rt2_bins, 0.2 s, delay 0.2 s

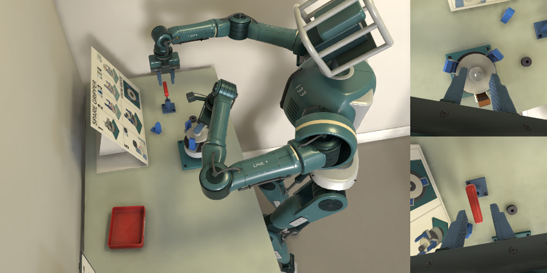R 608 -147 1018, 1 0 -100, -93 -38 0, 38. L 436 65 1024, 42 -3 -91, -7 -100 0, 36. Base. Camera 249 908 2006, 12 -63 -77, -98 -18 -1

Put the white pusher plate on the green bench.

0 128 128 128 128 128 128 167 128 128 122 128 128 128 171 128 128 128
